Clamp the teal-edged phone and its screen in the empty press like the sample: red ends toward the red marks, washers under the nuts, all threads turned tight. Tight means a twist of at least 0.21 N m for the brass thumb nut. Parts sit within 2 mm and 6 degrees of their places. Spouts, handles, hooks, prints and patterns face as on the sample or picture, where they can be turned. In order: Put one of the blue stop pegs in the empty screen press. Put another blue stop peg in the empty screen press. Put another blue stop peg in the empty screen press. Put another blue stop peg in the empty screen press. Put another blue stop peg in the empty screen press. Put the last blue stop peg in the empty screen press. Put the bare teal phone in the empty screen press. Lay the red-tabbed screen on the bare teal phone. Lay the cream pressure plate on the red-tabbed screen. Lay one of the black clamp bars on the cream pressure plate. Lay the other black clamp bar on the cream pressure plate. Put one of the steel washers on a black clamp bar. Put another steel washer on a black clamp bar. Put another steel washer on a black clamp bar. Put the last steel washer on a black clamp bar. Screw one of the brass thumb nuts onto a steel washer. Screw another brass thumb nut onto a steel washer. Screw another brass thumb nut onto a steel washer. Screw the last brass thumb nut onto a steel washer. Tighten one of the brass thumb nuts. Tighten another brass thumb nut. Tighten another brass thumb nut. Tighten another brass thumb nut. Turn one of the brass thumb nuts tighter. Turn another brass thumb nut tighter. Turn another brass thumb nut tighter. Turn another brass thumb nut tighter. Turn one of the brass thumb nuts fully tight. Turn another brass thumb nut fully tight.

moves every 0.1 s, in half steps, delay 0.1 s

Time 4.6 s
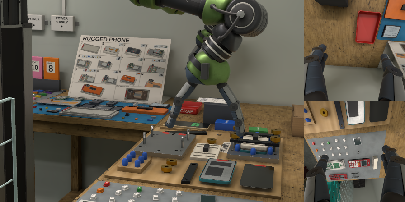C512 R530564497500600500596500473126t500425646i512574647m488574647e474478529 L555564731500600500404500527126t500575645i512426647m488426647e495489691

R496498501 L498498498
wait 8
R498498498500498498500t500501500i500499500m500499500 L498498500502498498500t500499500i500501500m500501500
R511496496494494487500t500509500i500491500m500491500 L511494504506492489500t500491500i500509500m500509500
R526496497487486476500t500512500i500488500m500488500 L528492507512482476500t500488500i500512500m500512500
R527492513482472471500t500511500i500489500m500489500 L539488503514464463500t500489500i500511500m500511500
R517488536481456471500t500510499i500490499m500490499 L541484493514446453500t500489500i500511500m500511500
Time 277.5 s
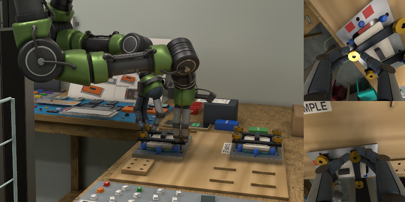C512 R524590571500600501478501402016t500482644i512513646m488517646e436536533 L501590596499600500564501423024t500523645i512482647m488481647e419528658

Lt500493497i500507497m500508497
L498500498500498500500t500485493i500513494m500515494
Rt500518493m500478490 Lt500479490i500517492m500519492
L500498498500520500500t500482492i500516494
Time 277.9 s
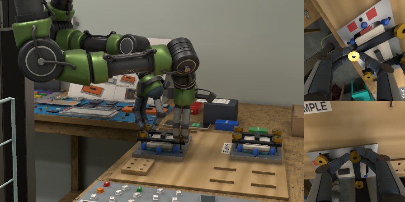C512 R524590571500600501478501402016t500482644i512513646m488517646e436536533 L501590597500600500569500427018t500519644i512485645m488483646e419528660

L498498498500552500500t500481492i500516494m500519492
L496496499500580500500
L496498499500594500500
L496498499498600500500
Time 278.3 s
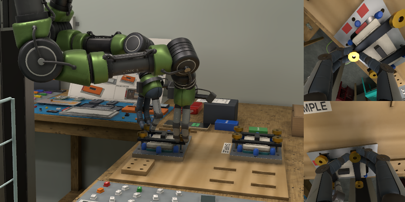C512 R524590571500600501478501402016t500482644i512513646m488517646e436536533 L501590597500600501551501414016t500518643i512487645m488483646e418528656

L494498499498602500500
L494496499498582500500
L496496501498550500500
Lm500516494
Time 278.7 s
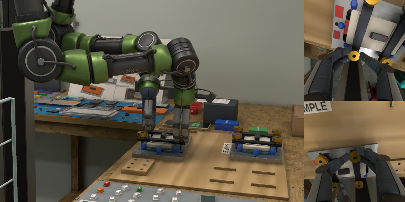C512 R524590571500600501478501402016t500482644i512513646m488517646e436536533 L500590596501600500494500400016t500518643i512485645m488486645e422531650

hold
hold
L500498500500502500500
hold
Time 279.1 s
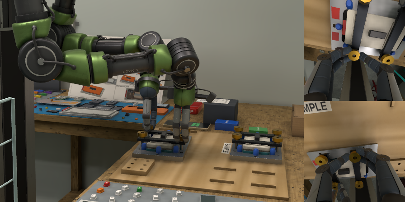C512 R524590571500600501478501402016t500482644i512513646m488517646e436536533 L500590596500600500489500401016t500518643i512485645m488486646e423531649

hold
hold
hold
hold
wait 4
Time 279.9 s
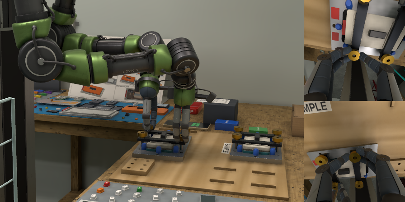C512 R524590571500600501478501402016t500482644i512513646m488517646e436536533 L500590596500600500488500401016t500518643i512485645m488486646e423532648

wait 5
R498496502t500511496i500491496m500488495 L500496500t500489496i500510497m500509497
Rt500501500i500499500m500499500 Lt500499500i500501500m500501500
Rt500499500i500501500m500501500 Lt500501500i500499500m500499500
R498496500t500497500i500502500m500502500 L500496500t500503500i500498500m500498500
R498492500t500496500i500503500m500502500 L500494500t500503500i500497500m500497500
R498490500t500495500i500508499m500504499 L500490500t500503500m500497500
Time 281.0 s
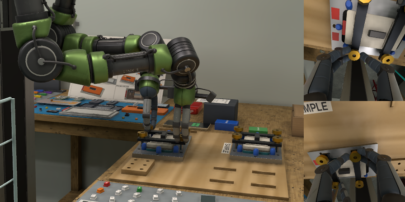C512 R524590571500600501478501402022t500480644i512516646m488521647e436536533 L500590596500600500488500401021t500521644i512483646m488483647e423532648

R498486500t500496501i500509500m500504500 L498486500i500497499m500498499
R496482499 L498484500t500499500
R490474489i500504501 L502482500500496500500i500499500
R480468477498498500500 L512480496500494500500i500498500m500498500
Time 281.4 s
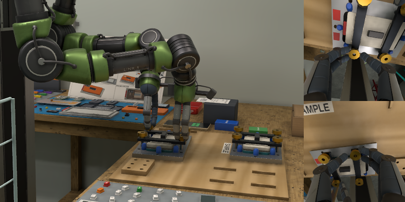C512 R524588571500600501478501402032t500475645i512524646m488524647e436536533 L500588596500600500488500401025t500523644i512480645m488481646e423532648

R460472454498494500500t500499500 L533482493500484500500t500501501i500497501m500496501
R438480431500492500500 L557486489500474500500t500503501i500496501m500495501
R420492418500488500500 L583492485500464500500t500503501
R410498419500486500500 L598496480502456500500
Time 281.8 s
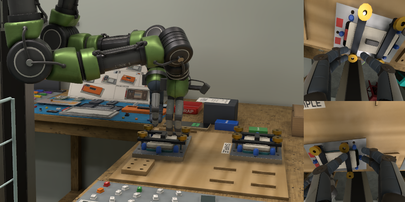C512 R517584563500600501481501402034t500474645i512525647m488525647e431536531 L507585595500600499498499400029t500523645i512477646m488477647e426533647

R412502447500486500500 L598498480502456500500
R419502485500486500500 L589498484500460500500
R435502537498486500500 L567498487500470498500t500501500
R448502577498486500500 L545498493500478498500
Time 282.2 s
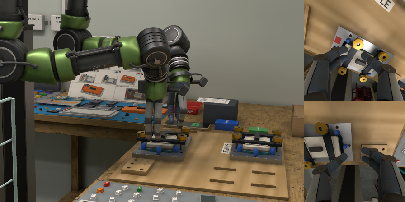C512 R505584555500600501488501401034t500474645i512525647m488525647e417537529 L521585592499600500520500402031t500525645i512476647m488476647e438536641

R462502601498486500500 L524498496
R470502604500488500500
R480504586 L502498500
R486504561502494502500
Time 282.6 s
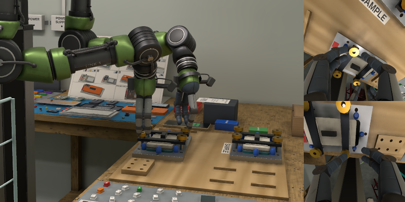C512 R497584569500600500496500400034t500474645i512525647m488525647e414536527 L527585591500600500529500404032t500525645i512476647m488476647e442536640

R491504532
hold
hold
hold
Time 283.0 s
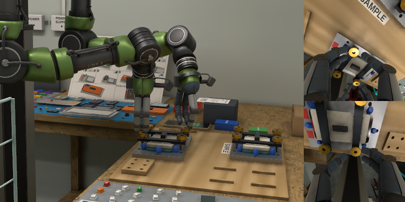C512 R496585577499600500499500400034t500474645i512525647m488525647e416536526 L528585591500600500529500404032t500525645i512476647m488476647e442536640

R498498500
hold
hold
hold
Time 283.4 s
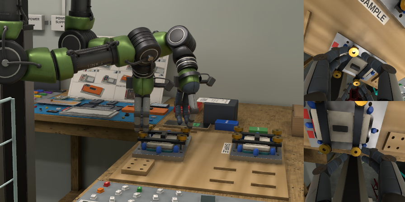C512 R496585577499600501499501400034t500474645i512525647m488525647e416536526 L528585591500600500529500404032t500525645i512476647m488476647e442536640

hold
hold
hold
hold
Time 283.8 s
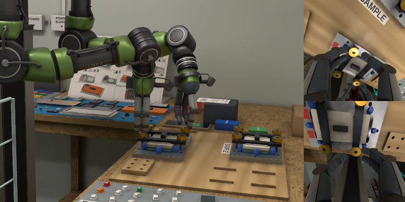C512 R496585577499600501499501400034t500474645i512525647m488525647e416536526 L528585591500600500529500404032t500525645i512476647m488476647e442536640

hold
hold
hold
hold
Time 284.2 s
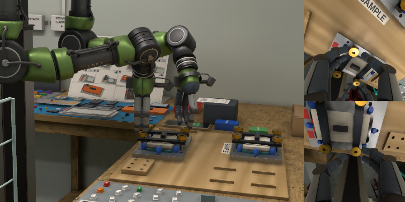C512 R496585577499600501499501400034t500474645i512525647m488525647e416536526 L528585591500600500529500404032t500525645i512476647m488476647e442536640

hold
hold
hold
hold
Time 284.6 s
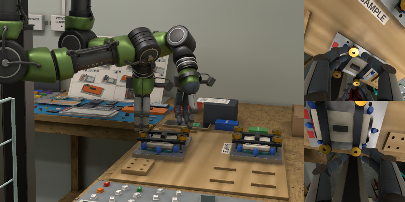C512 R496585577499600501499501400034t500474645i512525647m488525647e416536526 L528585591500600500529500404032t500525645i512476647m488476647e442536640

hold
hold
hold
hold
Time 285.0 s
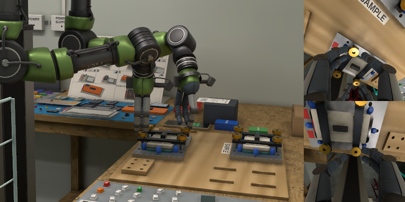C512 R496585577499600501499501400034t500474645i512525647m488525647e416536526 L528585591500600500529500404032t500525645i512476647m488476647e442536640

hold
hold
hold
hold
